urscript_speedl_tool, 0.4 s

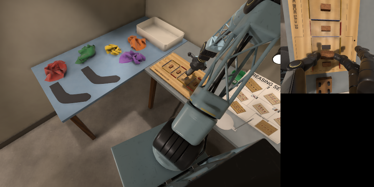R 406 805 742, -4 97 24, 79 -12 60, 37, tips 0 -31 176, 30 94 176, 0 29 177, -30 95 176. Base. Head -25 56. Camera 922, 0 83 55, 100 0 0

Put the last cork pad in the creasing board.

speedl(in_tool([-0.004, 0.003, 0.085, -0.01, 0.04, -0.05]), a=5)
rq_move(217)
set_thumb([0.000, 0.000, 0.000])
set_index([0.000, 0.000, 0.000])
set_middle([0.000, 0.000, 0.000])
set_ring([0.000, 0.000, 0.000])
set_base([0.000, 0.000, 0.000])
set_head([0.00, 0.00])
